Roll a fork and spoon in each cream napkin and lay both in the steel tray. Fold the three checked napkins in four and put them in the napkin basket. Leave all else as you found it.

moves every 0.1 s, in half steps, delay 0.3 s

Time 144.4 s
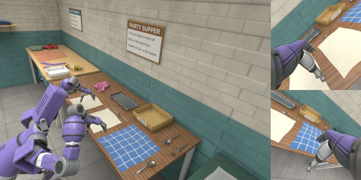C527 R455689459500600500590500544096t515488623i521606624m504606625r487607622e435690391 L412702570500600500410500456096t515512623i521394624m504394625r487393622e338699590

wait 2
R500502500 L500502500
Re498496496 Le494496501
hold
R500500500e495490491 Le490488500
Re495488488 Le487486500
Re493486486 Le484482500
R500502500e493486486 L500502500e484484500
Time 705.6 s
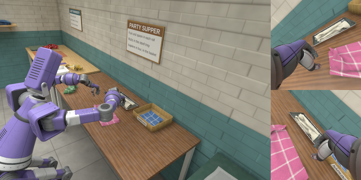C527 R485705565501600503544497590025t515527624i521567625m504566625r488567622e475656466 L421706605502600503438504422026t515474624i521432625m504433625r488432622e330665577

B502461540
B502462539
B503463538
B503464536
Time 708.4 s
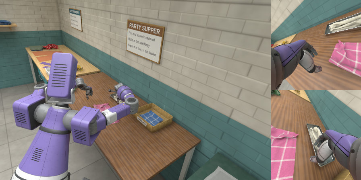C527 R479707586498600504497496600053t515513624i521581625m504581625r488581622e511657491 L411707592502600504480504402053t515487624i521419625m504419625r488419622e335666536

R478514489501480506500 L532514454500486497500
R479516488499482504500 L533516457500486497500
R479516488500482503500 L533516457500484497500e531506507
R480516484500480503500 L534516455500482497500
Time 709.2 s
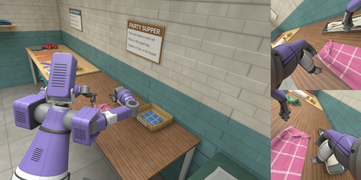C527 R470713581492600503470495595056t515511624i521582625m504582625r488582622e513663489 L425713573506600506503505400056t515489624i521418625m504418625r488417622e347671538

R476522475497478503500 L537522458500476497500
R478526477497476503500 L532526464500476497500e552518496
R483528483497478503500 L523528475500476497500e543520494
R489534491499482502500 L515534484498480499500e533520494
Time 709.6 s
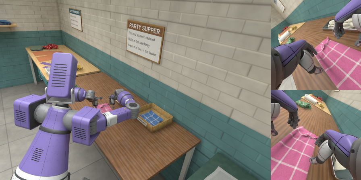C527 R464717575490600499454496589056t515511624i521582625m504582625r488582622e513666488 L434717564508599506522504402056t515489624i521418625m504418625r488417622e359676538

R493536496499488502500 L511536493498488499500
R496532499e495512503 L506532499500494500500
R496524502500496500500e495506503 L503526500500496500500
R499512502 L502512501
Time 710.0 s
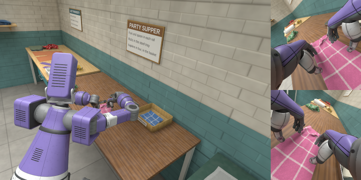C527 R462724573489599497443496582056t515511624i521582625m504582625r488582622e512670488 L437724560509599507535503407056t515489624i521418625m504418625r488417622e367680537

hold
R500502500
hold
L500502500
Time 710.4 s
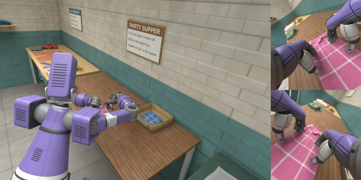C527 R461727573489599497441496581056t515511624i521582625m504582625r488582622e512671489 L438727560509599507537504407056t515489624i521418625m504418625r488417622e368681537

R500504500 L500506500
R502508501 L502508501
R502510501 L502510501
R502510501 L502512501
R502512501 L502512501
R503510503 L502510501
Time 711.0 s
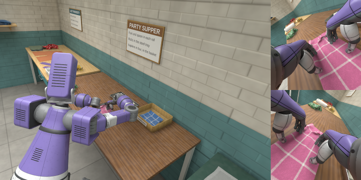C527 R461729573489599497441496581056t515511624i521582625m504582625r488582622e511672489 L438728560509599507537504407056t515489624i521418625m504418625r488417622e368682536

R502506501 L502506501
hold
hold
Lm500499500
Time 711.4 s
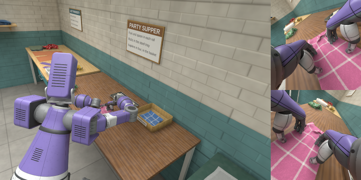C527 R462731573489599497442496581056t515511624i521582625m504582625r488582622e511673489 L438731560509599507537504407056t515489624i521418625m504418625r488417622e368683536

hold
R500504500 L500502500
R500508500 L500504500
R500510500 L502506501
L502508501
R500512500t500500501
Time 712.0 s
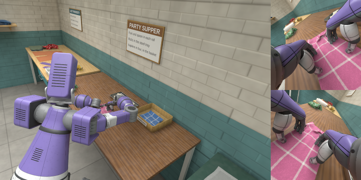C527 R462731573489599497442496581056t515511624i521582625m504582625r488582622e511673489 L438731560509599507537504407056t515489624i521418625m504418625r488417622e368683536

hold
hold
hold
Rt500503500i500497500m500498500r500497500 Lt501497500i500503500m500502500r500503500
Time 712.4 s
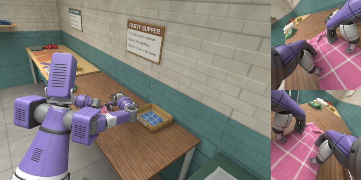C527 R462731573489599497442496581056t515511624i521582625m504582625r488582622e511673489 L438731560509599507537503407056t515489624i521418625m504417625r488417622e368683536

R500510497t500505500i500495500m500495500r500495500 Lt500495500i500505500m500505500r500505500
Ri500495500r500495500 Li500505500r500505500
R500510500t500505500i500495500m500495500r500495500 Li500505500m500505500r500505500
Ri500495500m500495500r500495500 L499508502t501495500i500505500m500505500r500505500
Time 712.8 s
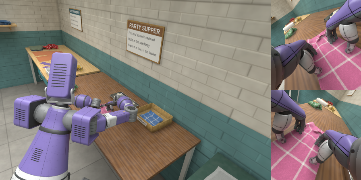C527 R462731573490599496442497581053t515512624i521579625m504580625r488580622e511673489 L439731560509599507537503407053t515488624i521421625m504419625r488420622e368683536

Rt500505500i500495500r500495500 Li500505500m500505500r500505500
Ri500495500m500496500r500495500 Lt501500500i500505500m500505500r500505500
Rt500506500i500495500m500496500r500495500 Li500505500m500505500r500505500
Ri500495500m500496500r500495500 Li500505500m500505500r500505500
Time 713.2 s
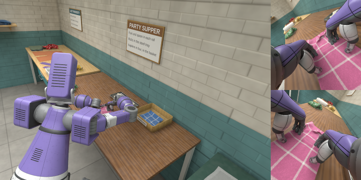C527 R462731573490599496442497581046t515512625i521573625m504574625r488573622e511673489 L439731560509599507537503407045t515487624i521427625m504426625r488426622e368683536

Rt500506500i500495500m500496500r500495500 Li500505500m500505500r500505500
Rt500507500i500495500m500496500r500495500 Li500505500m500505500r500505500
Ri500495500m500496500r500495500 Li500506500m500505500r500505500
Rt500507500i500494500m500496500r500495500 Li500506500m500505500r500505500
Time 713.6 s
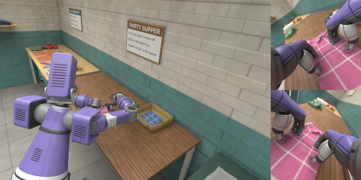C527 R462731573490599496442497581039t515514625i521567625m504569625r488567622e511673489 L438731560509599507537503407039t515487624i521434626m504432625r488433622e368683536

R500510500t500508500i500494500m500496500r500495500 L500510500i500506500m500505500r500506500
Rt499508500i500494500m500495501r500495500 Li500506499m500505500r500506500
Rt499509499i500494499m500495500r500495500 L500508500i500506499m500505500r500506500
R500510500t499509500i500494500m500495500r500495500 Li500505500m500505500r500506500
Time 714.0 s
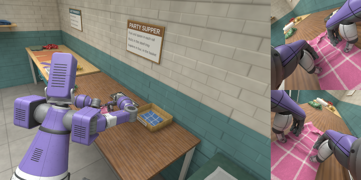C527 R462731573490599496442497581030t516517625i521560626m504564625r488560622e511673489 L438731560509599507537503407033t515487624i521441626m504438625r488439622e368683536

Rt500508500i500494500m500495500r500495500 Li500504500m500504500r500506500
Rt500508499i500494499m500495500r500495500 Li500505500m500504500r500506500
Rt500510499i500493498m500495500r500495500 Li500505499m500504500r500506499
Rm500495500r500495500 Li500505499m500504500
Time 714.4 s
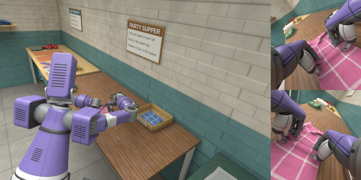C527 R461731573489599497441496581016t515524625i521553626m504558625r488554622e511673489 L438731560509599507537503407027t515487624i521447625m504444625r488447622e368684536

Rt499507500m500495500r500496500 L500510500m500504500
Rt499507500m500495500 Lm500504500r500501500
Rt499508500m500501500 L500508500m500504500
Rt500508498m500498499 Lt500489500i500502499m499500500
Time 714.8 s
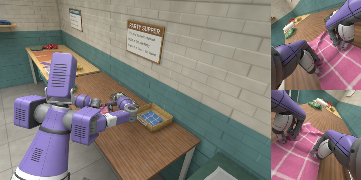C527 R461731573489599497441496581003t516532625i521547625m504552625r488548622e511673489 L438731561509599507537503407022t515488624i521452625m504449625r488453621e368684536

R503512500t501517494i499493497m500495498 Lt501480498i499507497m500502499
Rt501524491i499488495m500492497 Lt502472495i498510495m500504497
Rt502526490i499487494m501492497 Lt502475494i498509495m501506497
R503510500 L498508499m500506498
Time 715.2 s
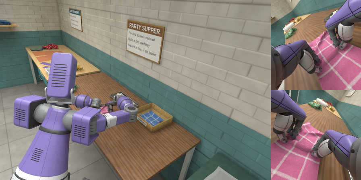C527 R461731573489599497441496581001t516534625i521548625m504552625r488547622e511673489 L439731560509599507537503407011t515480624i521456623m504451625r488453621e368684536

Lt502482495i500508496m500505499
L499510502i497507497
Lt501482495m501505499
Lt502481495i500509496
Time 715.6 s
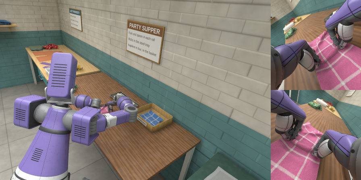C527 R461731573489599497441496581000t514534625i517548625m505550625r488547622e511673489 L439731560509599507537503407000t516471623i522457623m504455623r488453621e368684536

L498508499t502480494m501504498
R503512500
L500510500
hold
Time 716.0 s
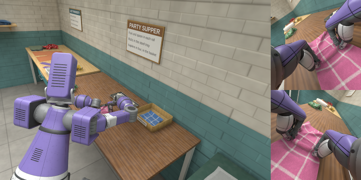C527 R461731573489599497442496581000t514534625i517549625m505550625r488547622e511673489 L439731560509599507537504407000t516471624i523457623m505456624r488453621e368684536

R503510500 Li496507497
hold
Li498508496
Li500509496
R503512500 L498508499
Lt502479494
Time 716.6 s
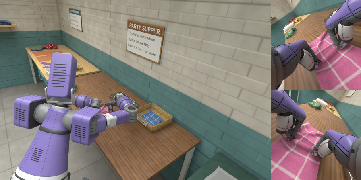C527 R461731573489599497441496581000t514534625i517549625m505550625r488547622e511673489 L439731561509599507537503407000t515471624i519457623m505455624r488453621e368684536

hold
R503510500 L499510502
hold
hold
hold
R503512500 L499508502
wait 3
R503506500 L499504502
R503498500 L499496502
R503488500 L500486500
R503478500 L498478499
R500472500 L498472499
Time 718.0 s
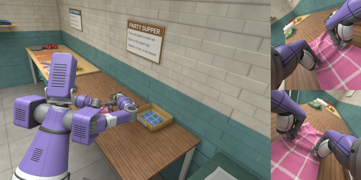C527 R461731573489599497441496581000t514534625i517549625m505550625r488547622e511673489 L439731561509599507537503407000t515470624i520456623m505455624r488453621e368683536

R500470500 L500470500
R500468500 L500468500
R500468500 L500468500e501470508
R500470500 L500468500e501456511
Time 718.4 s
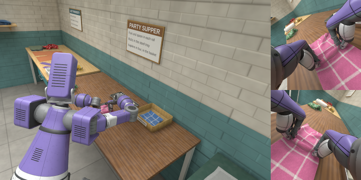C527 R462726573489599497442496581000t514535625i517549625m505550625r488547622e512671489 L438726561509599507537504407000t515470624i520456623m505455625r488453621e368681537

R500470500 L500468500e500454510
R500468500 L500470500e501452508
R500468500 L500470500e499452507
R500472500 L500472500e501460506
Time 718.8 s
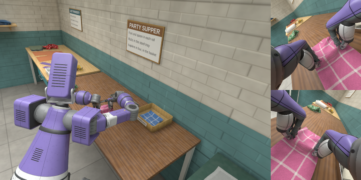C527 R462720573489599497441496581000t514535625i517549625m505550625r488547622e512668489 L438720560509599507537504407000t515470624i520456623m505455625r488453621e368674538

R500474500 L500474500e499466504
R500482500 L500482500e497472503
R500486500 L500486500e499476502
R500494500
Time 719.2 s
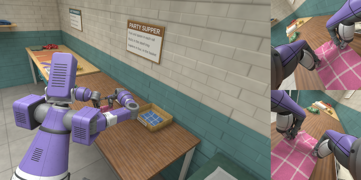C527 R462713573489599497442496581000t514535625i517549625m505550625r488547622e513666489 L438713560509599507537504407000t515470624i520456623m505455625r488453621e369665540

L500498500
hold
hold
hold
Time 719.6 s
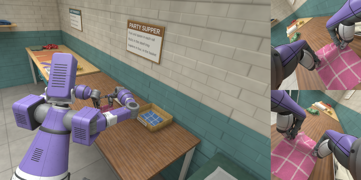C527 R462711573489599497442496581000t514535625i517549625m505550625r488547622e513665489 L438711561509599507537503407000t515470624i520456623m505455625r488453621e369662540

R500494500 L500494500
R500488500 L500488500e500480500
R500480500 L500480500e500470500
R500476500 L500476500e500468500
R500472500 L500472500e501460498
R500470500 L500470500e500454497
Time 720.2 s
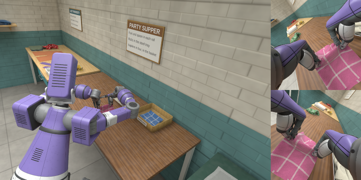C527 R462709573489599497441496581000t514535625i517549625m505550625r488547622e513664489 L438709561509599507537504407000t515470624i520456623m505455625r488453621e369659540

R500470500 L500470500e500460497
R500476500e500486500 L500476500e500470500
R500482500 L500482500e500472497
R500484503 L500486500e498476496
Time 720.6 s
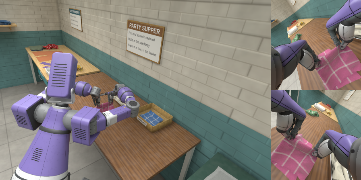C527 R462703573489599497442496581000t514535625i517549625m505550625r488547622e513661489 L438703561509599507537504407000t515470624i520456623m505455625r488453621e369651539

R500498500 L498496499e498490499
Le501494498
L500500500
hold
